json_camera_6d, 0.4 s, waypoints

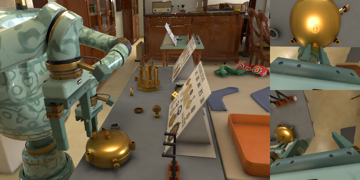R -128 81 486, 5 92 38, -19 38 -91, 110. L -164 159 859, 4 92 38, -39 36 -84, 27. Base. Camera 571, -4 -92 -38
{"right": {"position": [-0.128, 0.081, 0.486], "rotation": [0.980, 0.027, -0.195, -0.191, 0.380, -0.905], "gripper": 0.110}, "left": {"position": [-0.164, 0.159, 0.859], "rotation": [0.919, 0.118, -0.377, -0.394, 0.363, -0.845], "gripper": 0.027}, "base": [0.000, 0.000, 0.000]}

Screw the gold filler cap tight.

{"right": {"position": [-0.128, 0.082, 0.486], "rotation": [0.980, 0.027, -0.195, -0.191, 0.379, -0.905], "gripper": 0.110}, "left": {"position": [-0.162, 0.160, 0.858], "rotation": [0.332, 0.349, -0.876, -0.942, 0.163, -0.292], "gripper": 0.000}, "base": [0.000, 0.000, 0.000]}
